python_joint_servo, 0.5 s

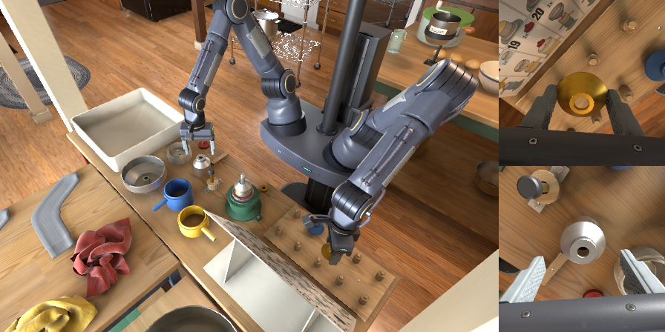R joints -5 26 -12 109 -21 45 -36, 429 -259 892, 0 0 -100, 71 -71 0, 86. L joints 20 23 9 102 -29 54 -45, 438 331 915, 0 0 -100, -76 -65 0, 56. Torso joints 494. Base. Camera 883 454 1670, -49 -49 -72, -70 71 0
right.servo_j([-0.081, 0.454, -0.203, 1.902, -0.373, 0.790, -0.622])
right.gripper.move(0.086)
left.servo_j([0.354, 0.400, 0.155, 1.787, -0.507, 0.939, -0.784])
left.gripper.move(0.056)
torso.move(0.494)
base.move(0.000, 0.000, 0.000)

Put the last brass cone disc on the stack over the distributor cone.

right.servo_j([-0.081, 0.454, -0.203, 1.902, -0.373, 0.789, -0.622])
left.servo_j([0.115, 0.400, 0.258, 1.826, -0.525, 1.036, -0.449])
left.gripper.move(0.052)
